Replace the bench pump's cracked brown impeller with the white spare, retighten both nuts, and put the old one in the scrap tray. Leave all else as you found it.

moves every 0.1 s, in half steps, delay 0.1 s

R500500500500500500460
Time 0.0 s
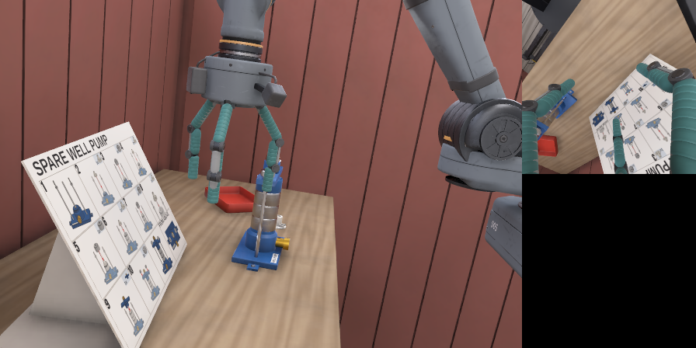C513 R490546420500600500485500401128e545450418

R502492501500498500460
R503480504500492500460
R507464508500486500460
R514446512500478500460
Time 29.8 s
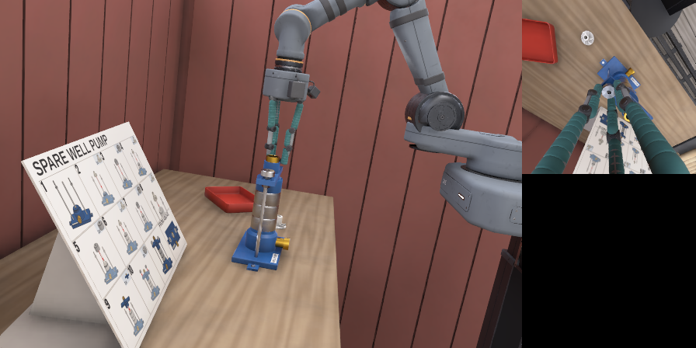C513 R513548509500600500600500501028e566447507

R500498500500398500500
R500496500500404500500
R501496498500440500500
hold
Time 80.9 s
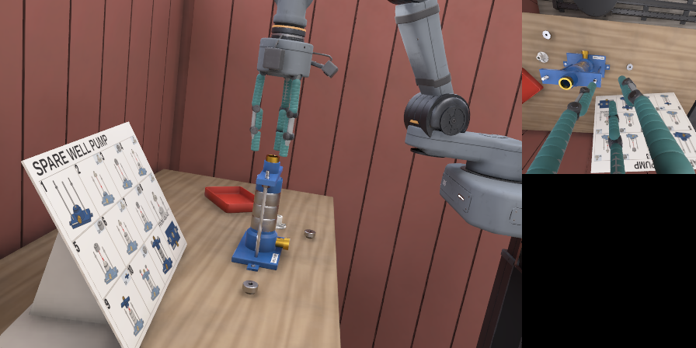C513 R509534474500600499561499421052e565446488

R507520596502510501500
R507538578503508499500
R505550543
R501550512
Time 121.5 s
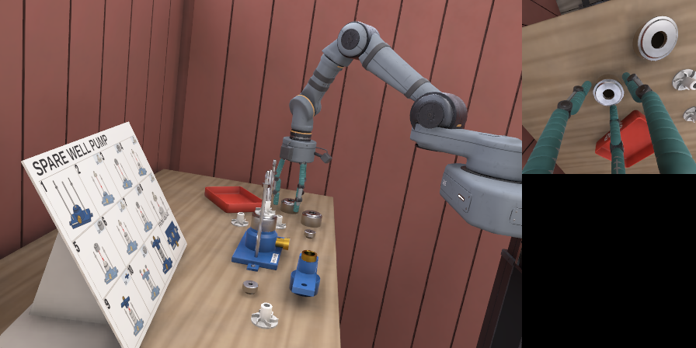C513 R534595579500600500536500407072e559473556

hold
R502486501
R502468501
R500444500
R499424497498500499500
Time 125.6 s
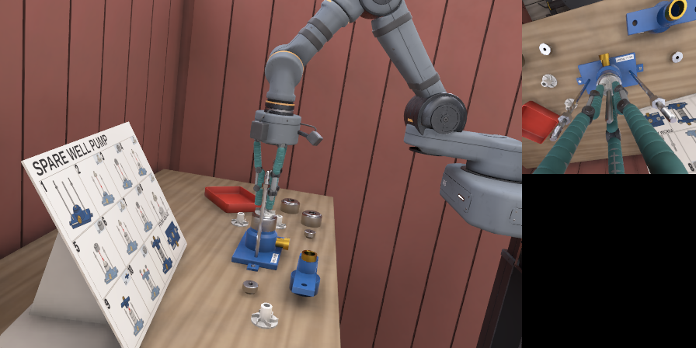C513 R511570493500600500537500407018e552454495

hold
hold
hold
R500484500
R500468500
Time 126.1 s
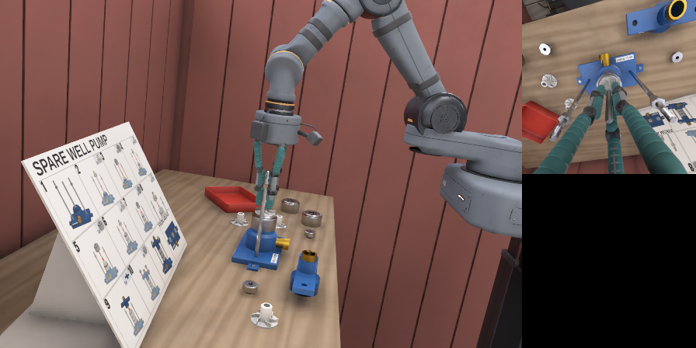C513 R511569493500600500537500407017e553453495

R500450500
R500438500
R500432500
R502432501
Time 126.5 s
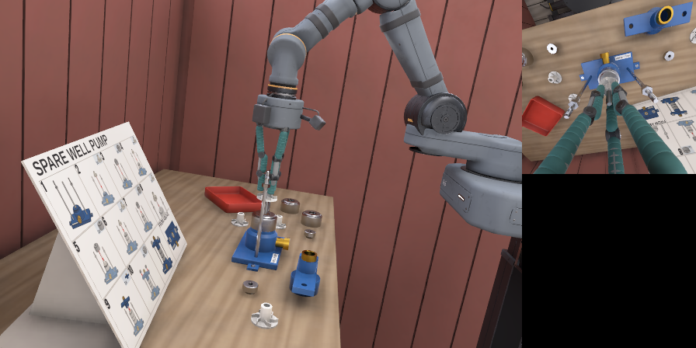C513 R511558493500600500537500407017e560449495

R500432500
R500432496
R505434478
R510440454
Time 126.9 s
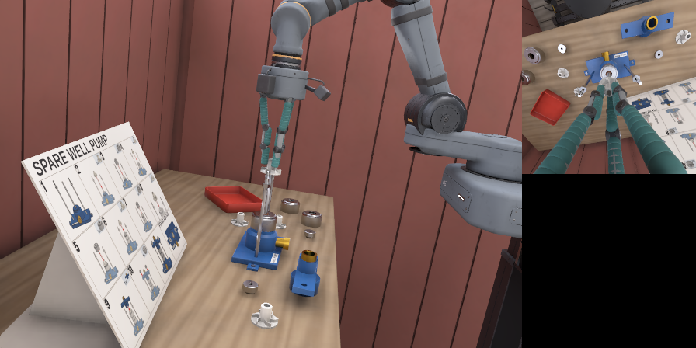C513 R511543493500600500537500407017e566445494

R515460422
R520486400
R520502394
R520506395
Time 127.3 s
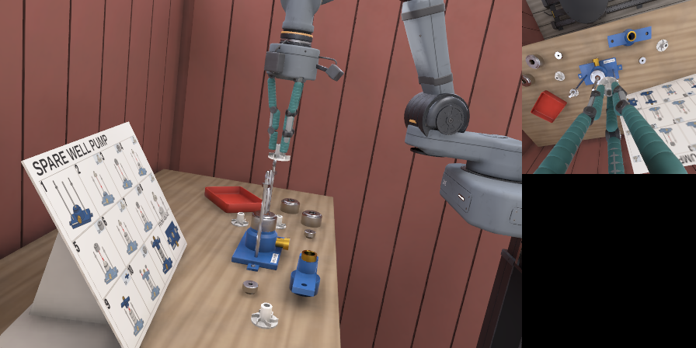C513 R514536475500600501537501407017e570444484

R520506394
R520508394
R520512394
R519518397
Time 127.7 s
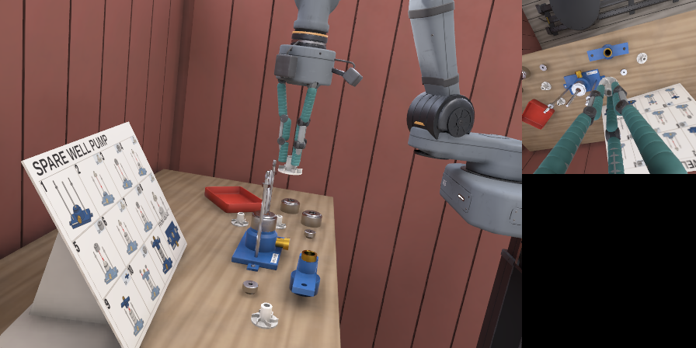C513 R519537451500600501537501407017e570445472

R520522398
R520528398
R520536400
R518544404
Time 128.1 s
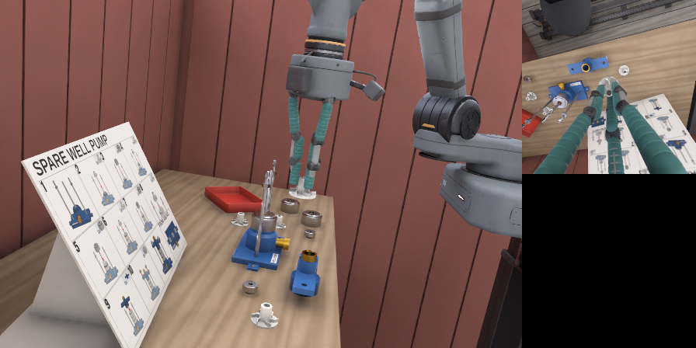C513 R523543429500600501537501407017e568449457

R516554412
R516566421
R513580435
R509590446
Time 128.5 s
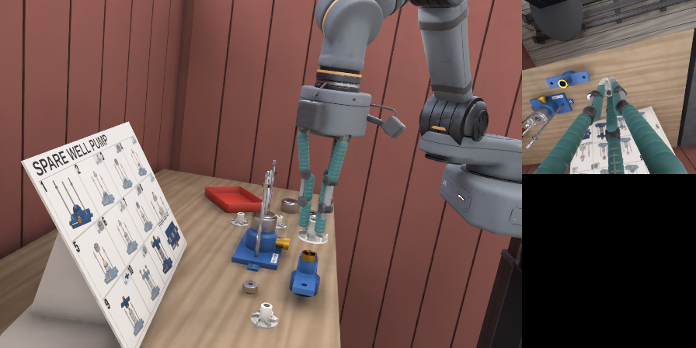C513 R527556410501600501537501407017e564456443

R506598467
R503602481
R501596494
R497584501
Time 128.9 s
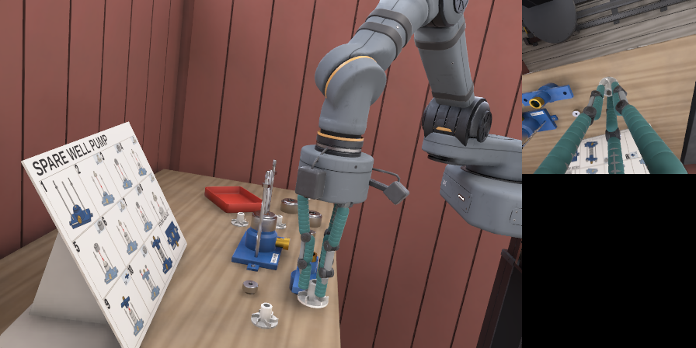C513 R528578403501600501537501407017e559467433

R498564504
R498538504
R499516502
hold
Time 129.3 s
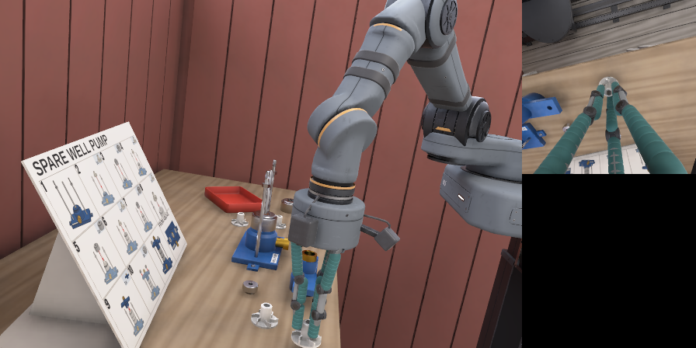C513 R528590403500600500537500407017e556472431

hold
R499512502500502500500
R499522502
R500520500
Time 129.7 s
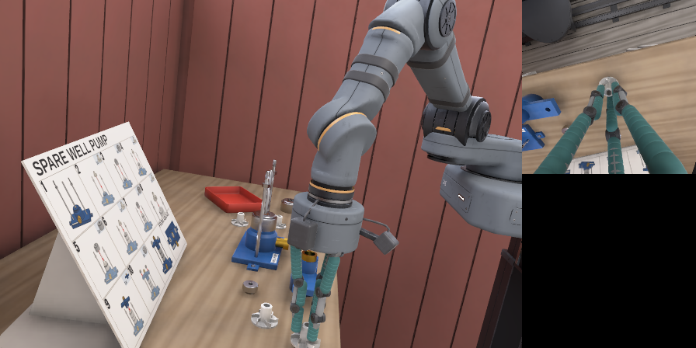C513 R528593403500600500536500407017e555474430

R500512500
hold
hold
R500502500
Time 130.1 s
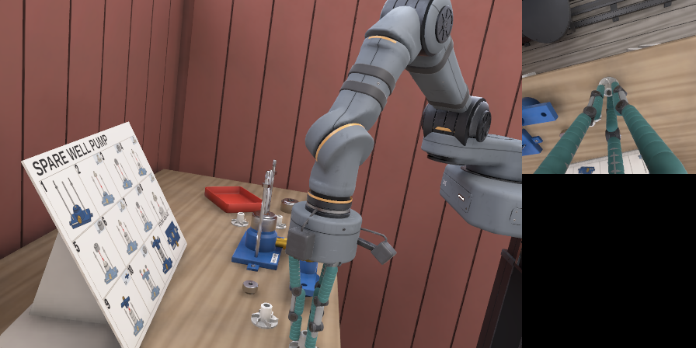C513 R528594403500600500536500407017e554475430

R500504500
hold
hold
R500500500
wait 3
R500500500500500500516
hold
hold
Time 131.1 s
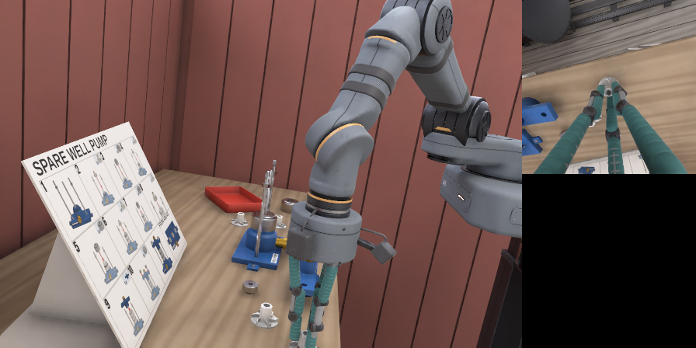C513 R528594403500600500536500407023e554475430

hold
hold
hold
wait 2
R500488500
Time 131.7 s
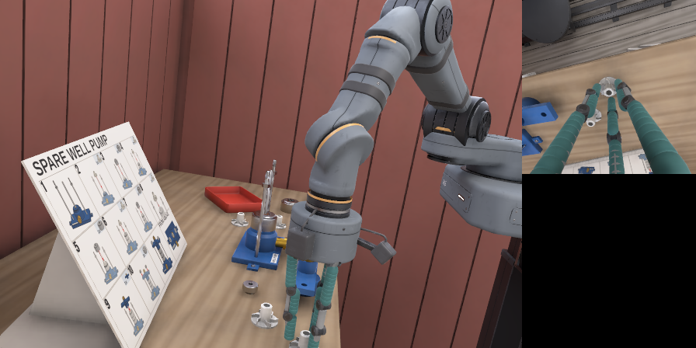C513 R528594403500600500536500407033e554475430

R500470500
R500444500
R502422501
R499406506
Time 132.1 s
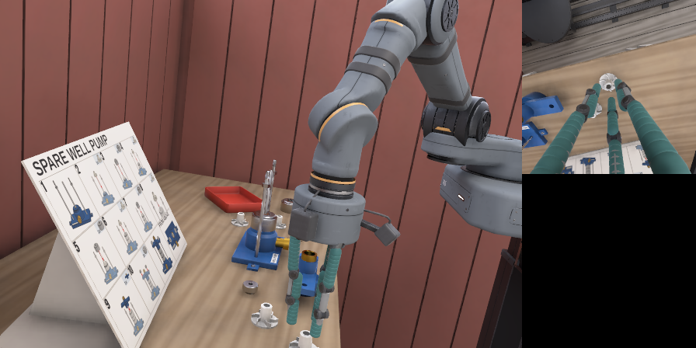C513 R528582403500600500536500407033e558467433

R497400514
R494400529
R491406545
R488416563
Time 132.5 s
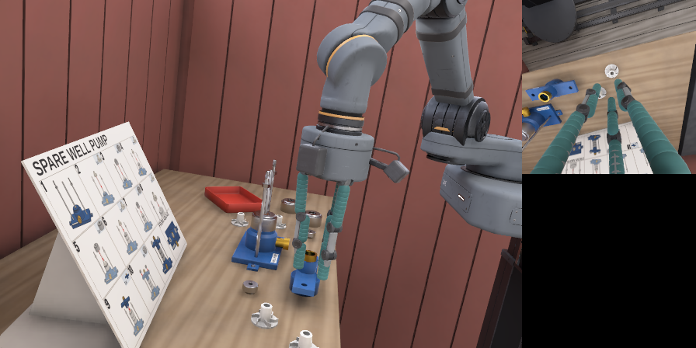C513 R526558410499600499536500407033e564456443

R485428578501498498540
R482440588
R481450594
R480462597
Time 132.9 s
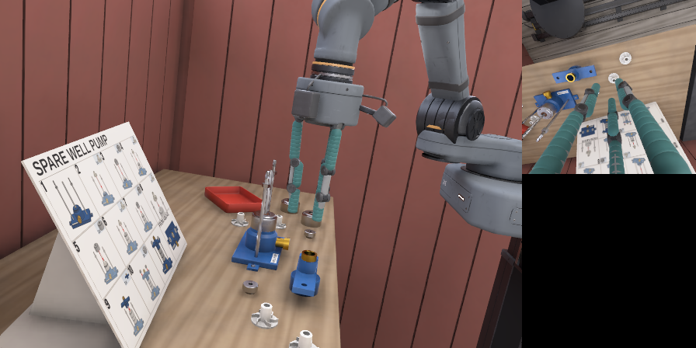C513 R523547427500600499537499407045e568448459

R480470602
R480476602
R480482602
R479486604
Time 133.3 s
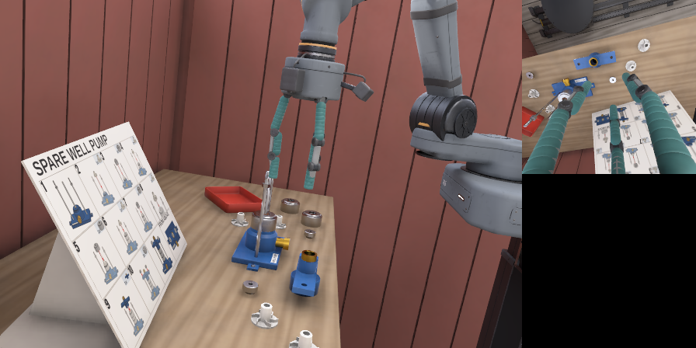C513 R519541450500600499537499407073e569445473

R481490603
R479494604
R478496605
R480498602
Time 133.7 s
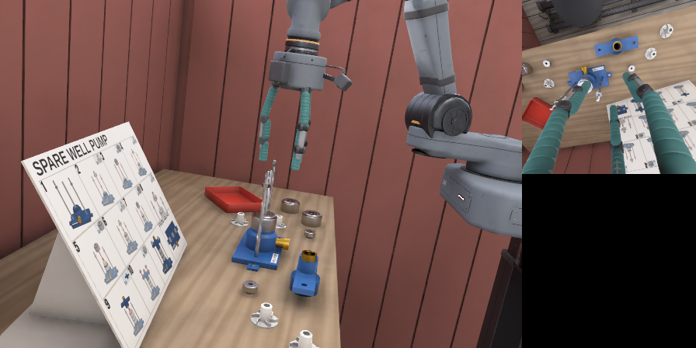C513 R515539473500600499537499407073e568445485

R480504600
R483526586
R486550567
R493566537
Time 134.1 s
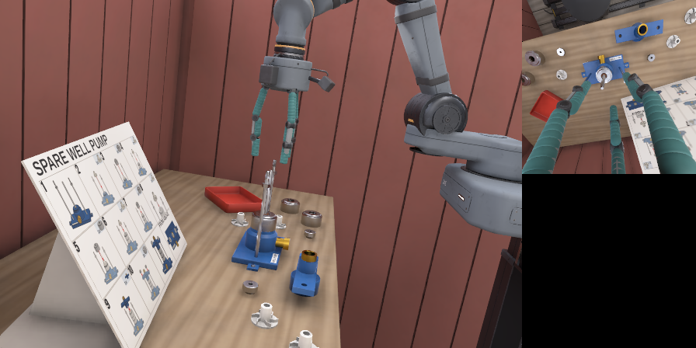C513 R511545492501600499537499407073e564447495

R497572510
R501576498
R501578498
R500576500
